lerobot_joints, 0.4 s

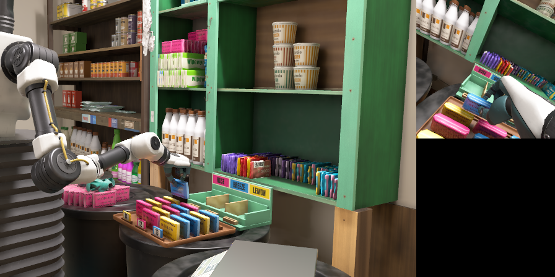R joints -9 32 118 14 -43 35, 472 -328 769, 36 17 -92, 92 -20 33, 5, tips 15 33 124, 16 61 125, 6 45 63, -10 41 57, -22 41 51. Torso joints 263. Base. Camera -635 -1417 1087, 75 65 -11, 66 -75 2
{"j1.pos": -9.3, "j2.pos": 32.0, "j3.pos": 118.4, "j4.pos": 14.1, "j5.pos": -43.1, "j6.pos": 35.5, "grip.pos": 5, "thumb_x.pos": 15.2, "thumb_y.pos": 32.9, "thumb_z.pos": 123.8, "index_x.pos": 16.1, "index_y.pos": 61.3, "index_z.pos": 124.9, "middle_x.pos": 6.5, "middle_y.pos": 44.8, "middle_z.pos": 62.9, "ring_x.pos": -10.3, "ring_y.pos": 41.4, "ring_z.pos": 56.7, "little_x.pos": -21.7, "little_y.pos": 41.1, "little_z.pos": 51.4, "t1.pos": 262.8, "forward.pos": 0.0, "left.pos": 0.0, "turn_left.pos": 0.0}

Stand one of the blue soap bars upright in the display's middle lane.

{"j1.pos": 8.6, "j2.pos": 31.3, "j3.pos": 98.6, "j4.pos": 26.0, "j5.pos": -39.0, "j6.pos": 21.1, "grip.pos": 0, "thumb_x.pos": 16.4, "thumb_y.pos": 45.0, "thumb_z.pos": 120.0, "index_x.pos": 17.6, "index_y.pos": 50.1, "index_z.pos": 121.4, "middle_x.pos": 6.5, "middle_y.pos": 44.9, "middle_z.pos": 62.8, "ring_x.pos": -10.5, "ring_y.pos": 41.5, "ring_z.pos": 56.7, "little_x.pos": -21.4, "little_y.pos": 41.5, "little_z.pos": 50.9, "t1.pos": 262.8, "forward.pos": 0.0, "left.pos": 0.1, "turn_left.pos": 0.0}
